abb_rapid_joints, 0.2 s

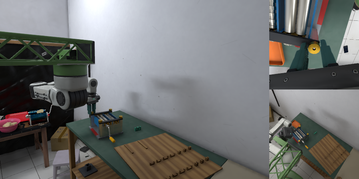R joints -100 84 87 104 -85 -94 -103, 631 324 134, 0 0 -100, -99 -17 0, 31. Torso joints 352. Base. Camera -2 -701 569, 72 67 -21, 69 -73 4
MoveAbsJ [-99.8,84.4,87.2,103.5,-85.0,-94.0,-103.4], vmax, fine, tool0;
g_MoveTo 30.6;
Set_torso [352.1];
Set_base [0.0,0.0,0.0];

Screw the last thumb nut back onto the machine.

MoveAbsJ [-99.7,83.1,86.1,103.5,-84.0,-95.4,-130.1], vmax, fine, tool0;
